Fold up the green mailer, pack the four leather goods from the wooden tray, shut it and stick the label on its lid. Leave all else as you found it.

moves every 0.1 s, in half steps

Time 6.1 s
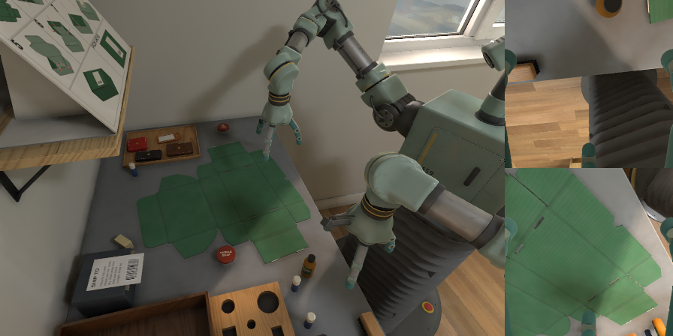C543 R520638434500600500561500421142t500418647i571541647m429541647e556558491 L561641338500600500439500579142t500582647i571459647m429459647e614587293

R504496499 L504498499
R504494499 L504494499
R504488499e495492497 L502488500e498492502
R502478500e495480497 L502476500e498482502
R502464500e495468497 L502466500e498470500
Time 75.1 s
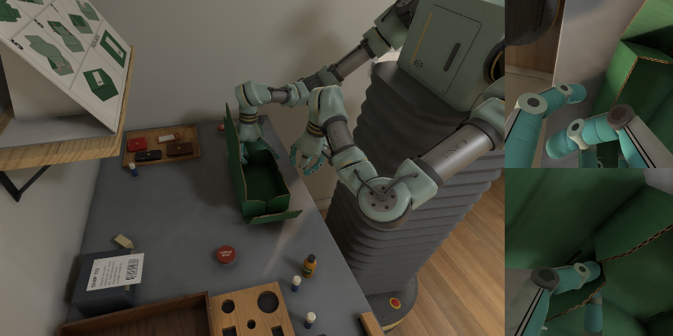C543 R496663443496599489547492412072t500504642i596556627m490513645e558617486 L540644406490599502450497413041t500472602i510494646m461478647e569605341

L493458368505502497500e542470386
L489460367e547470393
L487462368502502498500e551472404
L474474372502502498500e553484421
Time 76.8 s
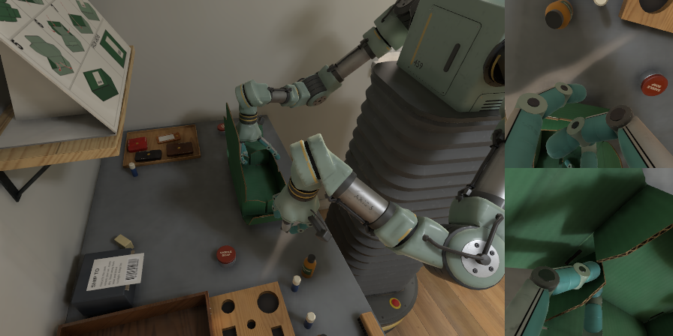C543 R496663443496599489547492412072t500504642i596556627m490513645e558617486 L523639351493599509447504415041t500472602i510494646m461478647e587601313

hold
hold
hold
L503530496504500501500
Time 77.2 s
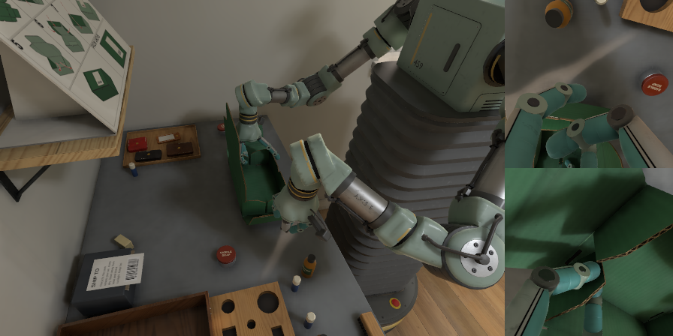C543 R496663443496599489547492412072t500504642i596556627m490513645e558617486 L523639351493599509447504415041t500472602i510494646m461478647e586601313

L506562493510498502500
L506592493514498503500
L504596499515500505500e544570542
L502588500513502505500e536562542
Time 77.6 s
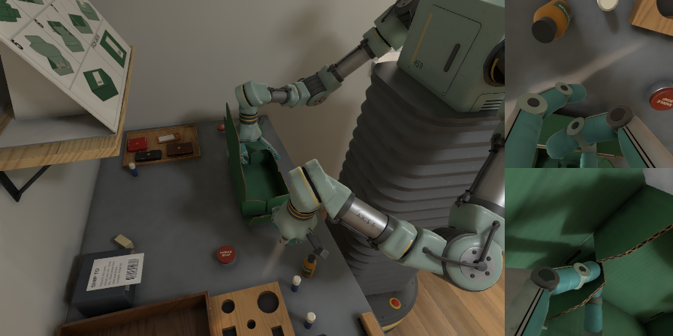C543 R496663443496599489547492412072t500504642i596556627m490513645e558617486 L523652350492598516447509416041t500472602i510494646m461478647e593610317

L500572510511502504500e526548540
L491546545513500505500e503536546
L480522586517500506500e487530554
L478494594523500507500e480520547
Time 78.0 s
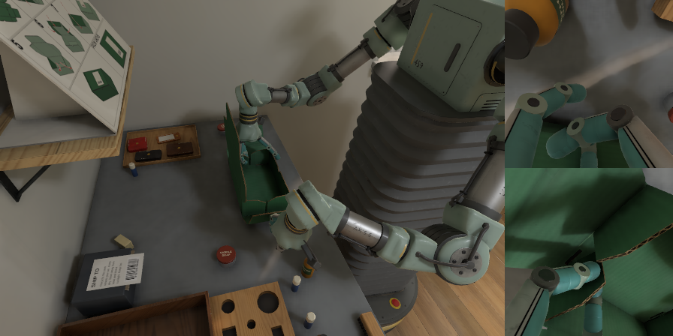C543 R496663442496599489547492412072t500504642i596556627m490513645e558617486 L522662357489596525446515417041t500472602i510494646m461478647e595617325

L484478576525502507500e485512532
L487466561525502507500m500500499e490506520
L488464559523502507500e488506520
L487464563520500504500m499499499e481504525
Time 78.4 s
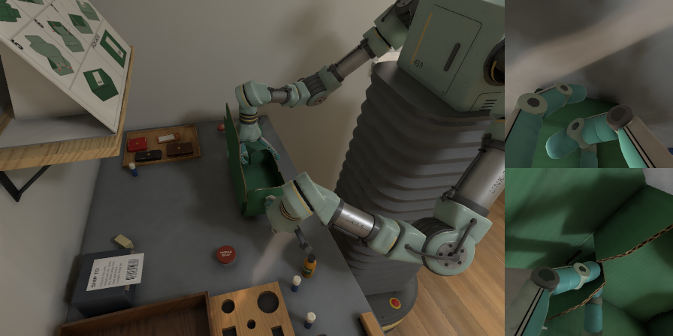C543 R496663443496599489547492412072t500504642i596556627m490513645e558617486 L519658369486591539445525420040t500472602i510494646m462478646e594619329

L487468565516500503500m498498499
L487476563m497497500
L490484559502500500500m495496501
L491494555486500497500m495496502
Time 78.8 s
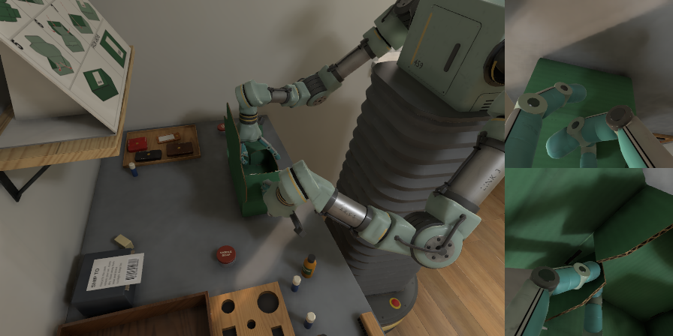C543 R496663443496599489547492412072t500504642i596556627m490513645e558617486 L516654380485588545445530422041t500472602i510494646m461478646e590620333

L492502549471498494500m496497503
L493510542461498490500m497497503
L494516529459498489500
L496520518461498490500m502500501e456486546
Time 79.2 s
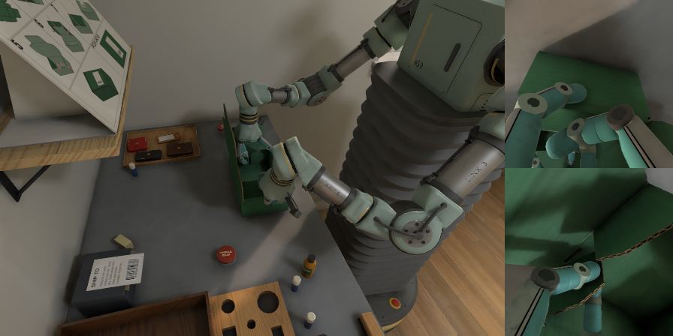C543 R496663443496599489547492412072t500504642i596556627m489512646e558617486 L515655387488595528446518417044t500472602i510494646m458475648e582617339

L500522510463498492500m505503499
L504520509461500492500m507505497
L508520510457502489500m506505497
L509520504463502490500m506504497
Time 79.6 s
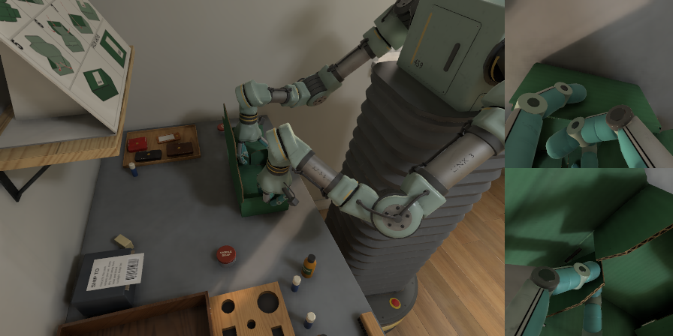C543 R497663443496599489547492412072t500504642i596556627m489512646e558617486 L515659388493600506447502415040t500472602i510494646m461479646e576615347

L506520499m506502498
L505518495490500498500m504499500
L503514495496500499500m501496502
L505512497t500500502m500495503
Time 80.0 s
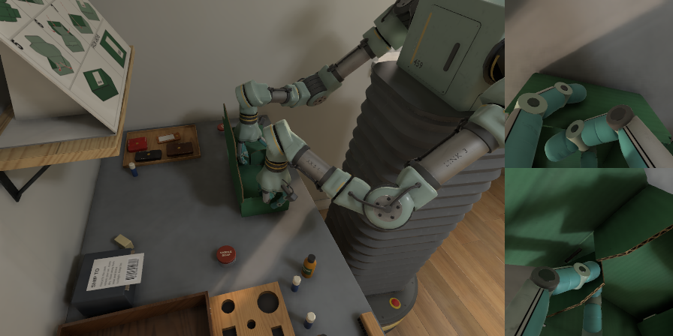C543 R497663443496599489547492412072t500504642i596556627m489512646e558617486 L515661388495600496447494416040t500471599i510494646m464478645e574614350

Lt500501506m499496503
Lt500503511m497498503
Lt500506515m495502502
Lt500508517m496506500
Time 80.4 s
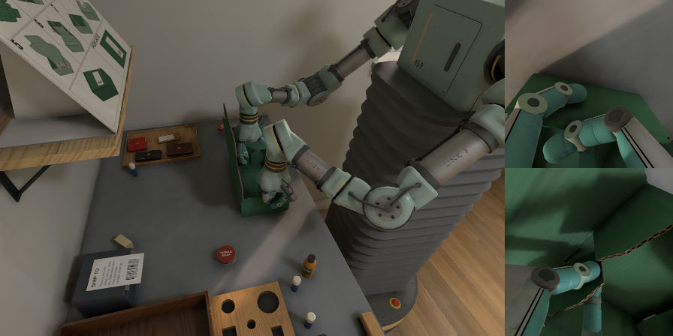C543 R497663443496599489547492412072t500504642i596556627m489512646e558617486 L515661388495600496447494416044t500470600i510494646m461473648e574614350

Lt500510518m498509497
hold
hold
hold
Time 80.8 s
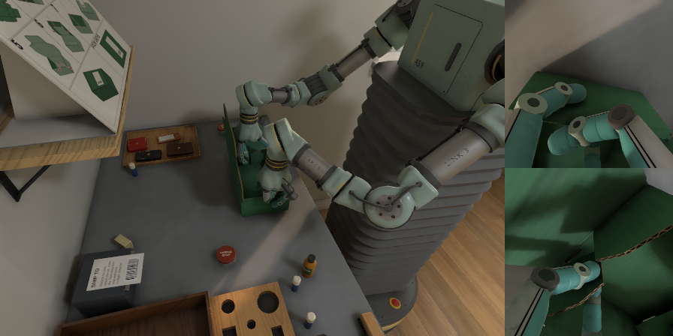C543 R497663443496599489546492412071t500504642i596556628m489512646e558617486 L515660389495600497446495416042t500473605i510494646m456481646e574614350

hold
Lt500498496m510500500
Lt500498494m514502502
Lt500498492
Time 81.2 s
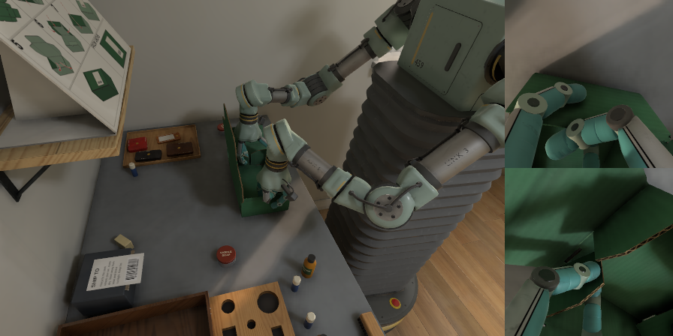C543 R497663443496599489546492412072t500504642i596556628m489512646e558617486 L515661388495600496446494416042t500471602i510494646m458480646e574614350

Lt500499499
Lt500501505
R504504501501502506500 Lt500503513
Lt500507520
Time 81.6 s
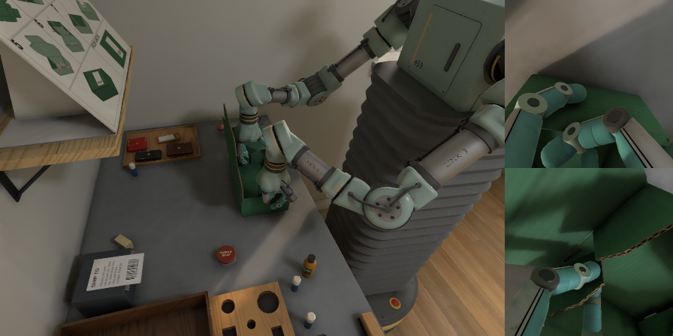C543 R497663443496599489547492412072t500504642i596556628m489512646e558617486 L515661388496600496447495416039t500470596i510494646m465481649e574614350

hold
hold
hold
hold
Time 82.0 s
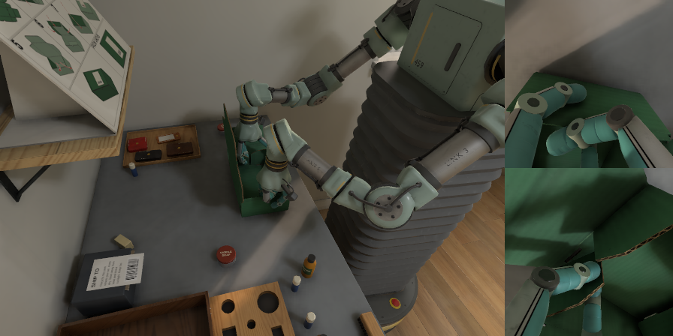C543 R497663443496599489546492412072t500504642i596556628m489512646e558617486 L515661388495600496446494416037t500471605i510494646m466481648e574614350

L500516498496502499500
L500518500493504496500
L500522502491504496500t500501498
L499524504489500496500t500502499
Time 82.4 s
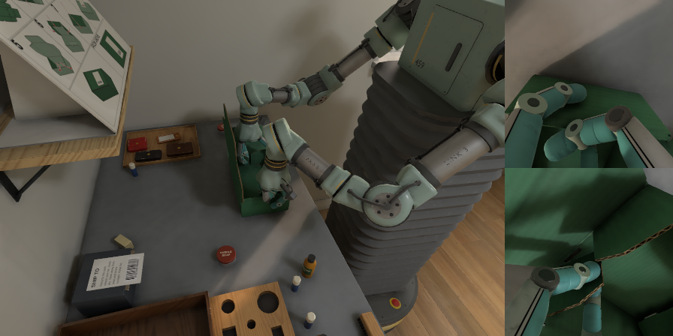C543 R497663443496599489546492412072t500504642i596556628m488512646e558617486 L515661388496600493445492417037t500470598i510494646m467481648e573614351

L501524504489500496500t500503501
L502520509488498498500t500505509
L502518509490498498500t500507518
L502518511491498496500t500508524
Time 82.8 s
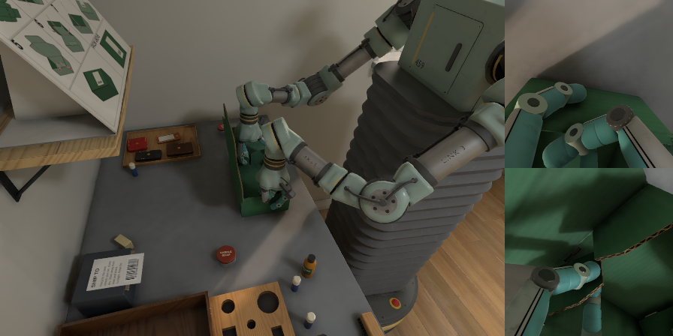C543 R497663443496599489547492412072t500504642i596556628m488512646e558617486 L515662388496599489445489417035t500472595i510494646m469482648e572613353

L500520508491498496500
L501524506489498496500t500501511m504501500
L502526502491498496500t500502511m504501500
L501528504491498496500t500503513m506501500
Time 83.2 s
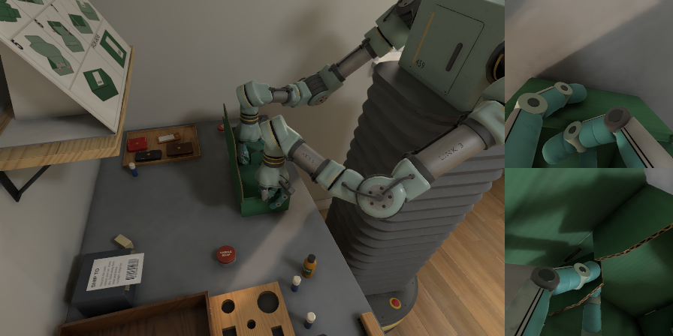C543 R497663443496599489547492412072t500504642i596556628m488512646e558617486 L514662388497599485445486418035t500469599i510494646m472482648e571613355

Lt500506517m507502500
L504526509t500510519
L504528509t500514520
L504530509t500514519
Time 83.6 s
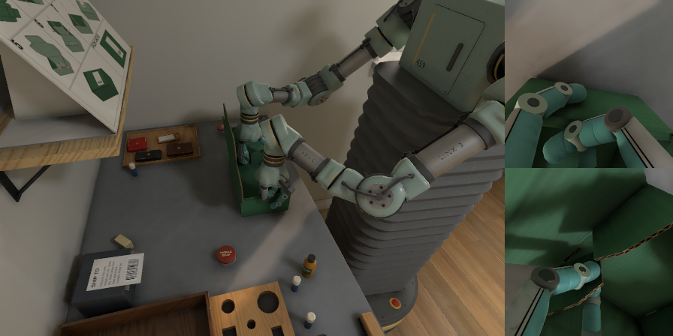C543 R497663443495599489547492412071t500504642i596556628m488512646e558617486 L514661389497599484445485418032t500471600i510494646m476483649e570613355

L503534507497498495500t500514520m505501499
L501536504
Ri503501497 L501536504
Ri505502496
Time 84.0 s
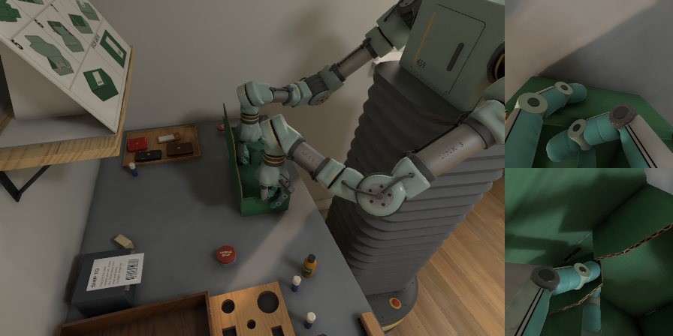C543 R497663443495599489546492412072t500504642i596556628m488511646e558617486 L515662389497599484445485418029t500473600i511494646m478483648e570613356

hold
Ri504501496
Ri499499501
Ri495498505
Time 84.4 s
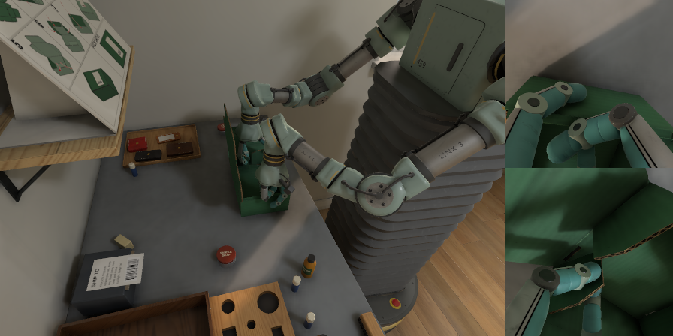C543 R497663443494599489546493412075t500505641i601557624m488512646e558618486 L514662389496599484445485418028t500474598i511495646m478483648e570613356

Lt500497506m506508498
Ri496500503 Lt500495509i498499500m507510500
Ri495499503 L504534503t500494508
Ri494499504 Lt500498512i499500500
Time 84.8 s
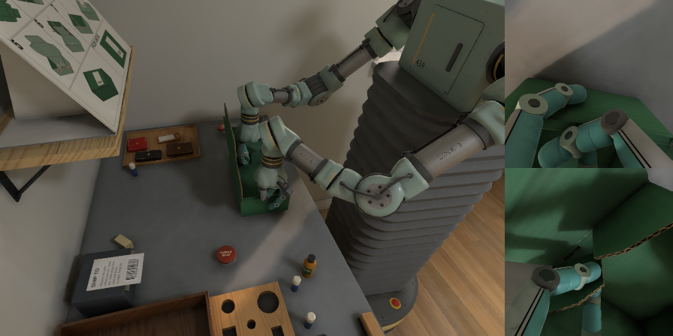C543 R497663442495599489547492412073t500505641i597556627m488512646e558618486 L513663389498599485445486418029t500465596i510494646m483489649e570612356

Ri494499504 Lt500505516
Ri496501502 Lt500513521i500499500
R498504500i499501501 Lt500512516
hold
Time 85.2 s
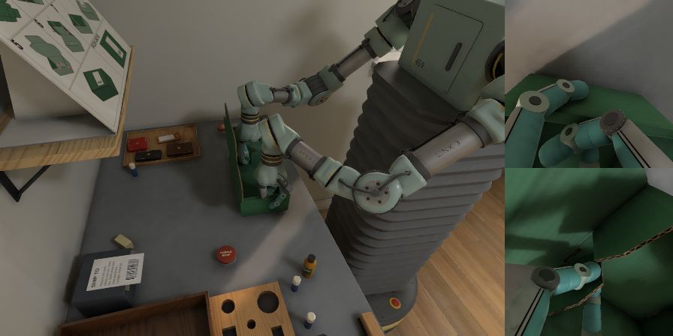C543 R497663443495599489547492412072t500505641i596557627m488512646e558618486 L514662390498599484445485418027t500467597i512498647m484492649e570612357

Lt500509508i496494500m503503499
Ri500497501 Lt500509506i494491499m504505499
Ri499495503 Lt500509506i492488499m504505499
Ri498494504 Lt500508506i491488499
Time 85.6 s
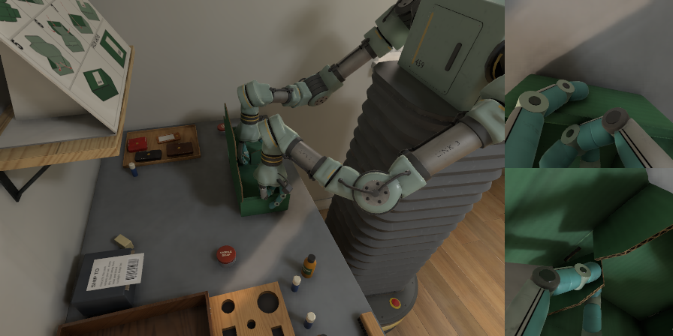C543 R497663443495599489546492412074t500505641i599556626m488512646e558618486 L514663390498599483444485418021t500472588i512498646m485494649e570612357

Ri497494504 Lt500508509
Ri496495505 Lt500507514
Ri495498504 L508522493
L508512489
L509502488
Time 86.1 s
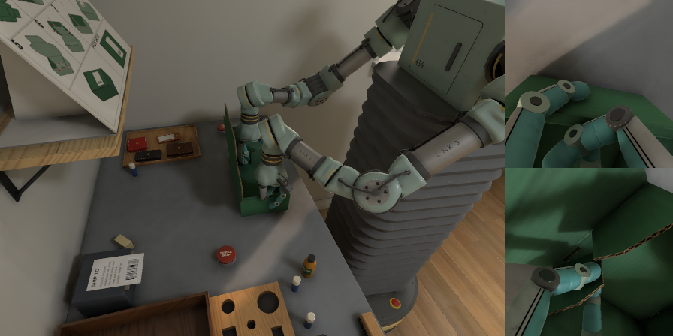C543 R497663443495599489546492412072t500505641i597554628m488512646e558618486 L514663390498598482444484419020t500475588i511498646m484494649e570612357

L509494486
L509490486
L507492487
L506494489
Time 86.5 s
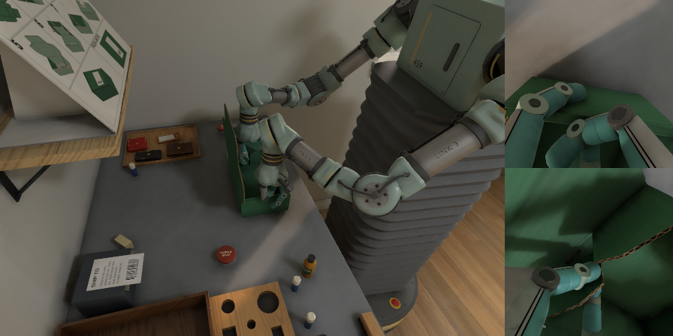C543 R496663442495599489546492412072t500505641i596555628m488512646e558618486 L514661389499598482444484418022t500476593i510493648m482492651e570612355

Lt500496506i500502499
L505500497t500494505i501505498
L504506499t500492501i502508497
L504510501t500493499i501503499
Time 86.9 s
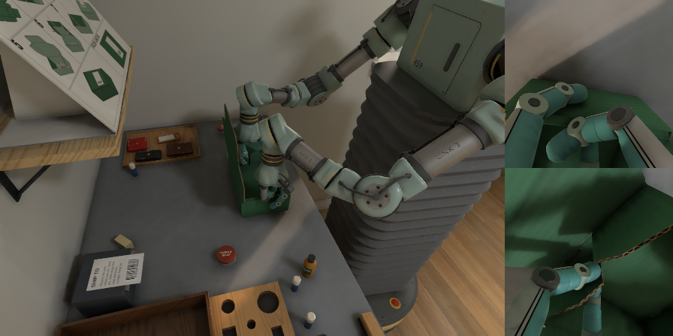C543 R496663442495599489546492412072t500505641i596554628m488512646e558618486 L514661388499598483445485418025t500473599i510495646m480489652e570612355

L505516503t500495498i500499501
L504518503t500499501i500497501
L504520501
L504522499t500506509i499497501
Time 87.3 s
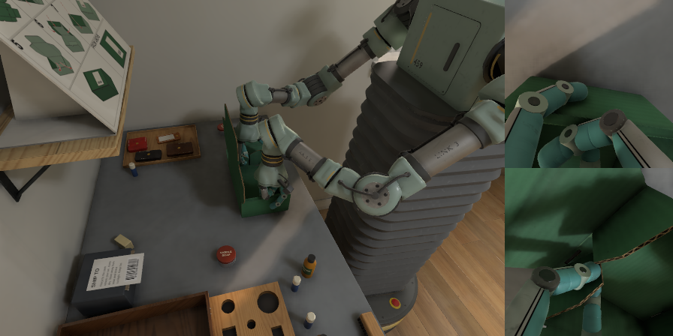C543 R496663443495599489546492412072t500505642i596555629m488512646e558618486 L514663389498599483445485418026t500467594i512496646m484493650e570612356

L504526499t500509513i497495501
L506530499t500509508i495493501
Lt500508506i493491500
L505530497t500508506i490489499
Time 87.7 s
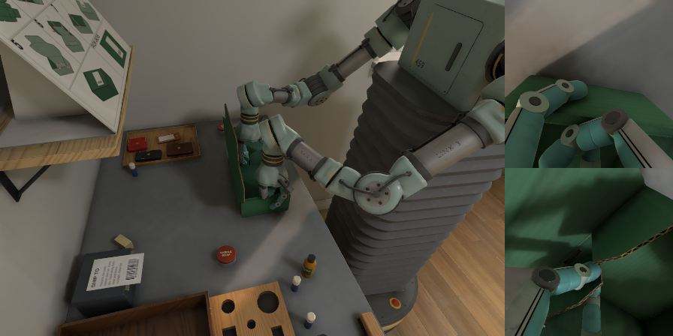C543 R497663443495599489546492412071t500505642i595554629m487512646e558618486 L514663390497598483445484418023t500471589i513496648m485494649e570612357

Lt500508510i489489498
hold
hold
L505520495504496499500
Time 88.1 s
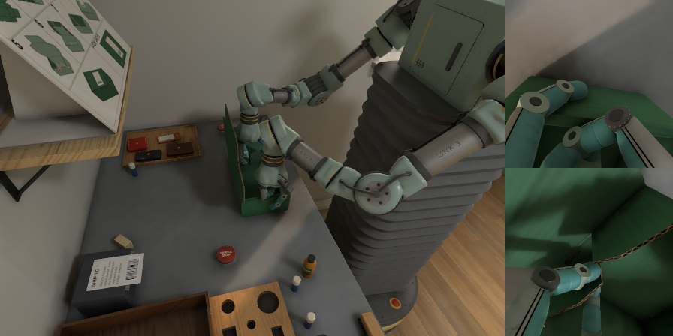C543 R497663443495599489546492412071t500505641i595554629m487512646e558618486 L514663390497598483444484419020t500474585i512497647m485495649e570613357

L506514493510498500500t500498518i497497499e517514489
L506512493518498502500t500499519i495495498
L506510493520498502500t500503523i492493497
L507512495514498501500t500510528i488492495
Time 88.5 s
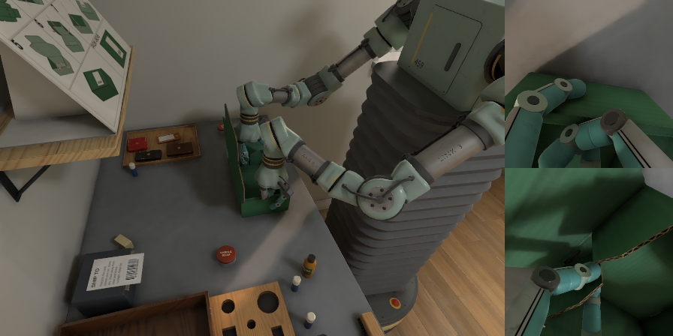C543 R497663442495599489546492412071t500505641i595554629m487512646e558618486 L514663390496599489444489418025t500470591i515496648m485494649e572614354

L508512493508498500500t500510525i485492494
Lt500510522i482493493
hold
hold
Lt500507507i501500500m492495499
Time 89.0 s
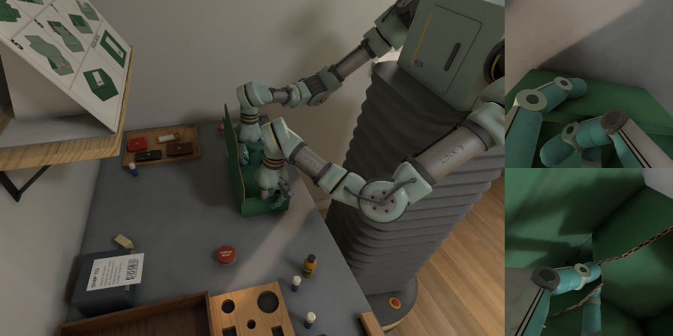C543 R497663443495599489546492412071t500505641i595554629m487512646e558618486 L514662391496600493444492417025t500468597i515497647m487496648e572614353

Lt500509506
Lt500509506i500499500m492495499
Lt500509506i498496500m488493501
Lt500508505i497495500
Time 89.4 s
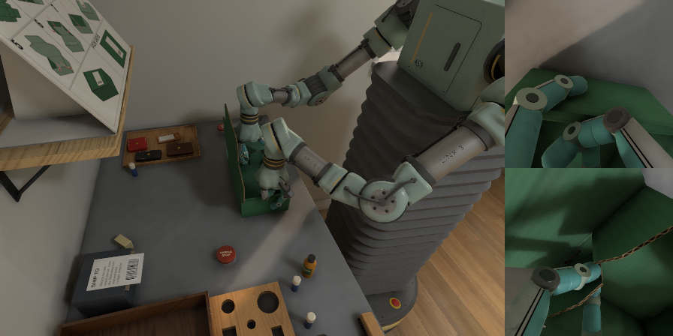C543 R497663443495599488546492412071t500505641i595554629m487512646e558618486 L514662391496600494445492417030t500473591i517499647m477490647e573614353

Lt500508506i495493500
hold
hold
hold
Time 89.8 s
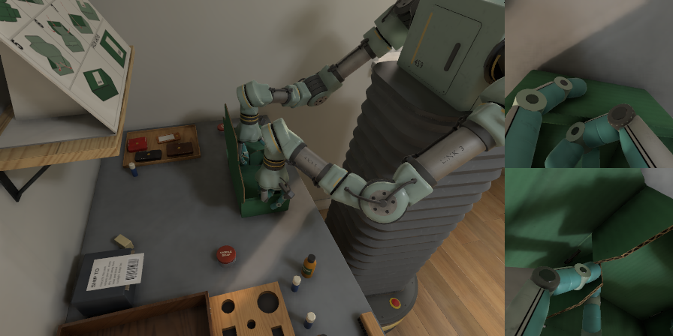C543 R497663442495599489546492412071t500505641i595554629m487512646e558618486 L514663390496600493445492417031t500478587i515497647m471487648e573614353

hold
hold
Rt500495502i501501499m500498498
Rt500488501i502501498m492504498
Ri503501498m492505498
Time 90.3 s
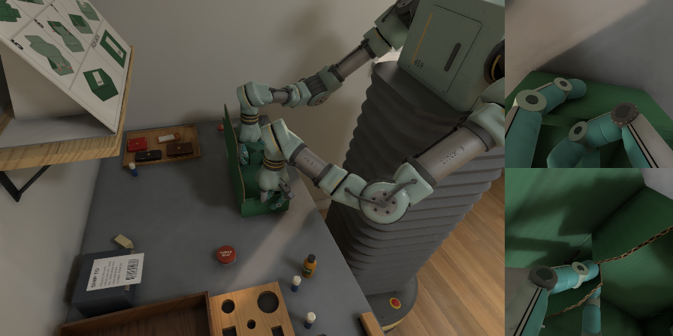C543 R497663442495599489546492412071t500502642i596555628m486512646e558618486 L514663390496600494445492417030t500478589i515496647m470486648e573614353

Rt500488500m492505498
Rt500484502m488508501
Rt500480504i497497503m490506502
Rt500483504i496497504m494504502
